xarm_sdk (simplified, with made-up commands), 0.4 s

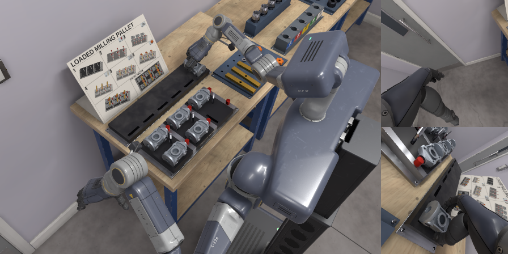R 634 -378 47, 34 -3 -94, 10 99 0, 62, tips 15 9 124, 23 88 126, 6 85 126, -10 40 66, -21 39 60. L 403 438 272, -13 7 -99, -93 -35 10, 96, tips 15 12 123, 21 -106 124, 4 -106 125, -13 -107 122, -28 -104 102. Base. Camera -4 662 1215, 31 -50 -81, -83 -56 3
right.set_servo_cartesian([634.0, -377.6, 46.6, -180.0, 19.8, 174.2])
right.set_gripper_position(553)
right.move_thumb(15.5, 8.7, 124.4)
right.move_index(23.5, 87.5, 125.8)
right.move_middle(6.0, 84.8, 125.6)
right.move_ring(-10.0, 40.2, 66.1)
right.move_little(-21.1, 38.8, 59.8)
left.set_servo_cartesian([403.0, 438.3, 271.6, 174.0, 6.3, -70.3])
left.set_gripper_position(850)
left.move_thumb(15.1, 12.0, 123.1)
left.move_index(21.1, -105.7, 124.2)
left.move_middle(4.0, -106.2, 125.3)
left.move_ring(-12.5, -106.9, 121.5)
left.move_little(-28.1, -104.4, 102.2)
base.move(0.0, 0.0, 0.0)

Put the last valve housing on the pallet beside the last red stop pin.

right.set_servo_cartesian([634.1, -377.8, 40.7, -179.9, 19.9, 174.2])
right.set_gripper_position(464)
right.move_thumb(14.9, 15.2, 124.4)
right.move_index(23.5, 83.5, 125.8)
right.move_middle(6.0, 81.7, 125.6)
right.move_ring(-10.1, 40.3, 65.9)
right.move_little(-20.9, 39.2, 59.5)
base.move(0.1, 0.1, 0.0)
